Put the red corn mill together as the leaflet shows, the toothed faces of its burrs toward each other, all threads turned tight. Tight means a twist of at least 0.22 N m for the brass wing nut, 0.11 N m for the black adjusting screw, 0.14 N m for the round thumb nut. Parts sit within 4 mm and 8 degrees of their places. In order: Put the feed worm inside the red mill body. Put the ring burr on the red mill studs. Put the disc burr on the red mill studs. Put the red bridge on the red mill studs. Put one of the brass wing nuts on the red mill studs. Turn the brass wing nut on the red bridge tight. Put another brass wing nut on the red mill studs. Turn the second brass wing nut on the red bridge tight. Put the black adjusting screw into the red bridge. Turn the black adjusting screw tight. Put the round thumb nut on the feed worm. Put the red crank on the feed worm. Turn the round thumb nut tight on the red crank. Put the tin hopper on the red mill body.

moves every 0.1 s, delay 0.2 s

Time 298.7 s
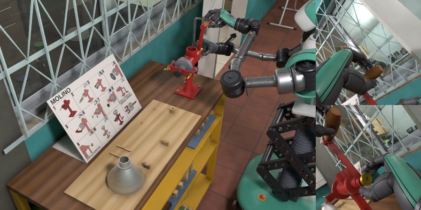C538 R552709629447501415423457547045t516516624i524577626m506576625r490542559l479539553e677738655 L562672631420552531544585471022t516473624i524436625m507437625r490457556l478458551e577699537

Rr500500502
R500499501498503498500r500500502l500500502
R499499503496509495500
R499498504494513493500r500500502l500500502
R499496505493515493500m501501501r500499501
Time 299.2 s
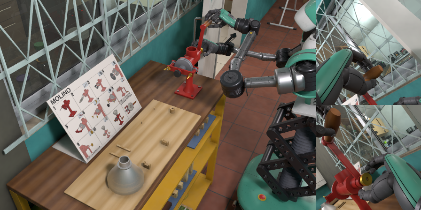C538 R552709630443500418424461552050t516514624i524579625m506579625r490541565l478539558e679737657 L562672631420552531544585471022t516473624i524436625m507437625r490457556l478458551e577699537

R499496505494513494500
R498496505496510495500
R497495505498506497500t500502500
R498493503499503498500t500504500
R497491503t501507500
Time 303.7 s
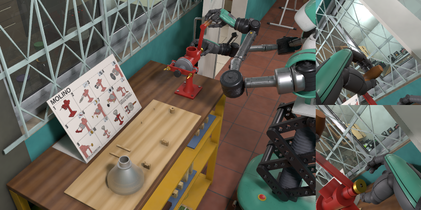C538 R549708633428500431434473570057t510508624i524579625m507580626r490540566l478539559e681725671 L562672631420552531544585471022t516473624i524436625m507436625r490457556l478458551e577699537

Rt506507500
Rt504508500
Rt502509500
Rt501510500
Rt501511500
R499498501t501512500
R499494502t501512499
R497490503t501513499
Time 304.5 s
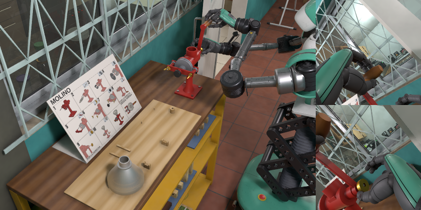C538 R550707633428500431433473569055t517509625i524579625m507580626r490540566l478539559e681724672 L562672631420552531544585471022t516473624i524436625m507436625r490457556l478458551e577699537

R495489504t501514499
R493490505t501516499
R490494507t499517499
R488499508t497516498
R489504507t495511498
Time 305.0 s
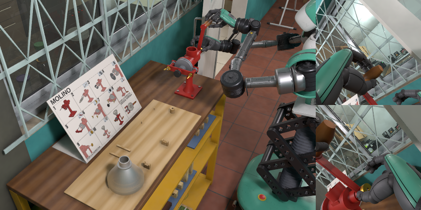C538 R549703633428499430433473569051t520513625i524579625m507580626r490540566l478539559e679720674 L562672631420552531544585471022t516473624i524436625m507437625r490457556l478458551e577700537

R490506505t493505499
R492508504t493500500
R495510502t494495501
R498511500t495493501
R501510498t497491501
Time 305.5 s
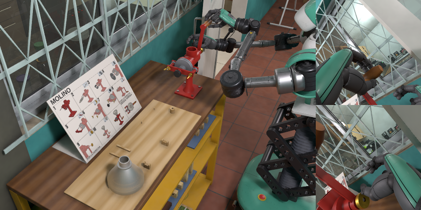C538 R544705637428500431433474570038t514526623i524579625m507580626r490540566l478539559e676723671 L562672631420552531544585471022t516473624i524436625m507437625r490457556l478458551e577700537

R504509497t499490501
R506508496t500488501
R509505493t501488501
R510501492t502488501
R510497492t504490501
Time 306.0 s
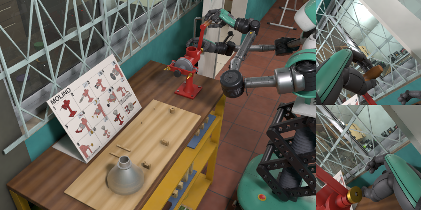C538 R545710637428500431433474570044t511520624i524579625m507580626r490540566l478539559e678727668 L562672631420552531544585471022t516473624i524436625m507436625r490457556l478458551e577699537

R509494493t505492500
R508492495t506496500
R506490498t506500500
R503489499t506503500 Lt502470488m498513494
R500489501t505506500
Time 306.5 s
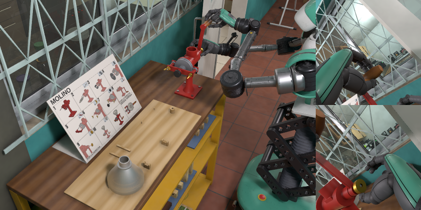C538 R549708633428500431434473570058t513506624i524579625m507580626r490540566l478539559e681724671 L562672631420552531544585471022t516473624i524436625m507437625r490457556l478458551e577699537

R497490502t503508500
R494491504t502510500
R491493505t501511500
R490497506t499513500 Lm500512495
R489502507t496513500
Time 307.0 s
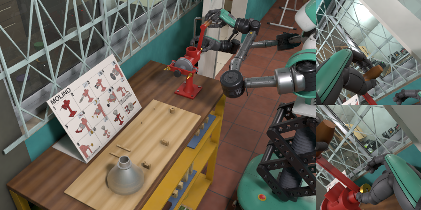C538 R548703634428499431433473570057t520507624i524579625m507580626r490540566l478539559e679720674 L562672631420552531544585471022t516473624i524436625m505437625r490457556l478458551e577699537

R490506507t494511500
R492510506t492507499
R494512504t492503499
R497514502t490500499
R500513498t492495500
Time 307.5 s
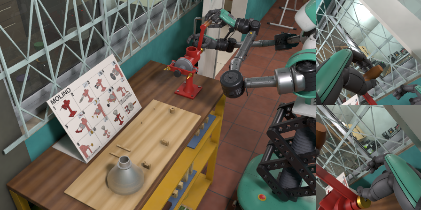C538 R544704637428499431433474570042t520522624i524579625m507580626r490540566l478539559e676722671 L562672631420552531544585471022t516473624i524436625m505436625r490457556l478458551e577700537

R504510496t495493501
R507508495t498491501
R509505494t500490501 Lt501470489
R509502493t502491501
R510498493t503491501
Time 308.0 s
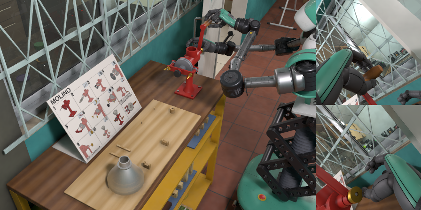C538 R546710636428500431434474570045t510519624i524579625m507580626r490540566l478539559e678727668 L562672631420552531544585471021t516473624i524436625m505436625r490457556l478458551e577699537

R509495493t505493501
R508492495t507496500
R506490497t508499500
R503488499t509502500
R500489501t508505500
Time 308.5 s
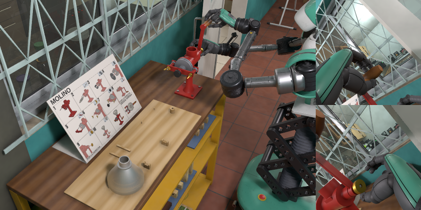C538 R549708633428500431434473570056t510508624i524579625m507580626r490540566l478539559e681724671 L562672631420552531544585471022t515473624i524436625m505436625r490457556l478458551e577699537

R496490503t505507500
R494491504t504509500
R491494505t501511500
R490498506t499512500
R489502507t497512500
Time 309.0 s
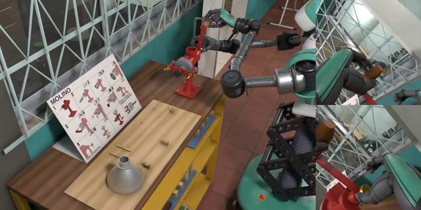C538 R548703634428499431433473570057t521508624i524579625m507580626r490540566l478539559e679720674 L562672631420552531544585471022t516473624i524436625m505436625r490457556l478458551e577699537

R491505506t494511499
Rt492507499
R498504502t490504499
Rt490499500
Rt491496500
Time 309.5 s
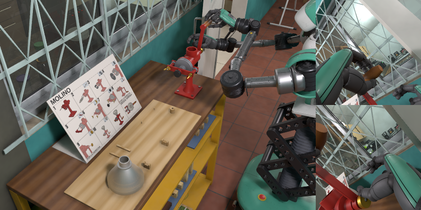C538 R545703636428499431433474570042t521522624i524579625m507580626r490540566l478539559e676720673 L562672631420552531544585471022t515473624i524436625m505436625r490457556l478458551e577700537

Rt492494501
R500503498t493492501 Lt500470489i498515495
Rt494490501
R500504498t495488500
R497506499t495487500
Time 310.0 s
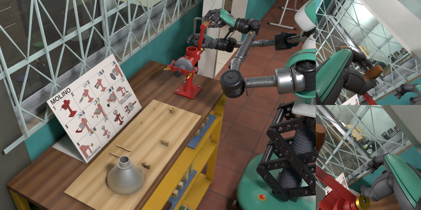C538 R545703637427499431434474570041t514523624i524579625m507580626r490540566l478539559e676720673 L562672631420552531544585471022t515473624i524436625m505436625r490457556l478458551e577699537

R495510501t496486500
R496515500t496485500
R500518497t497486500
R506516493t498487500
R510511491t500488500
